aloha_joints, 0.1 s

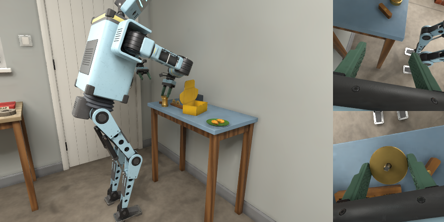R joints 87 10 -87 80 89 -94 -112, 399 -2 837, -38 -2 -93, -6 100 0, 58. L joints 49 75 -40 102 125 -69 -81, 411 325 935, 0 -77 -64, -100 -1 1, 70. Torso joints 457. Base. Camera -424 -1254 1140, 53 80 -28, 83 -55 0
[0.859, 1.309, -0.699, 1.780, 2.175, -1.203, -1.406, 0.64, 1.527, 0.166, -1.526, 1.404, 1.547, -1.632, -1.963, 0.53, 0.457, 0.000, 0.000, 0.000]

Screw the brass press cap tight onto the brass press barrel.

[0.859, 1.309, -0.699, 1.780, 2.175, -1.203, -1.406, 0.64, 1.527, 0.166, -1.526, 1.404, 1.547, -1.632, -1.963, 0.63, 0.457, 0.000, 0.000, 0.000]
